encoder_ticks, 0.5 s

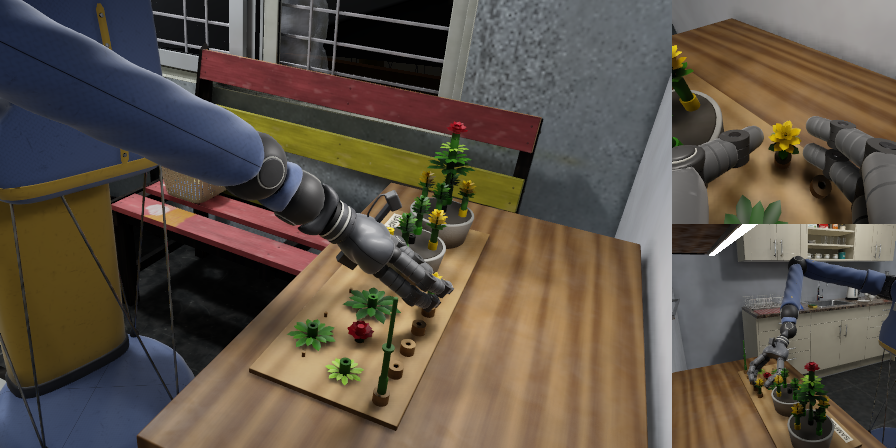R joints 107 21 -126 107 -8 -21 -156, 854 181 74, 51 65 -56, 79 -62 0, 41, tips 0 -32 176, 15 32 178, -15 31 178. Torso joints 588. Base. Camera 1231 -528 571, -56 69 -46, 75 66 8
3267,2285,614,3264,1959,1809,275,41,0,-32,176,15,32,178,-15,31,178,588,0,0,2048

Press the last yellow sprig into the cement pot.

3267,2285,614,3264,1959,1809,275,26,0,-25,176,15,22,178,-15,22,178,588,0,0,2048
